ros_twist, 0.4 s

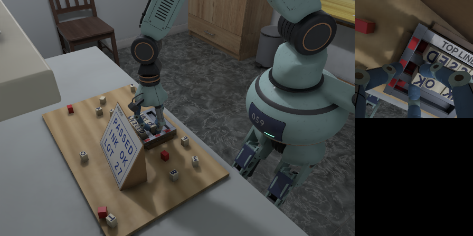R 396 -161 860, 4 9 -99, -4 -99 -10, 25, tips 0 -25 146, 16 9 147, -16 10 147. Base. Camera 723 435 1429, -45 -64 -62, -82 58 0

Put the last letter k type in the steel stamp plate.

twist: {linear: {x: 0.000, y: -0.001, z: -0.009}, angular: {x: 0.00, y: 0.00, z: 0.00}}
gripper: {position: 0.010}
thumb: {thumb_x: 0.000, thumb_y: 0.000, thumb_z: 0.000}
index: {index_x: 0.000, index_y: 0.000, index_z: 0.000}
middle: {middle_x: 0.000, middle_y: 0.000, middle_z: 0.000}
cmd_vel: {linear: {x: 0.000, y: 0.000}, angular: {z: 0.000}}
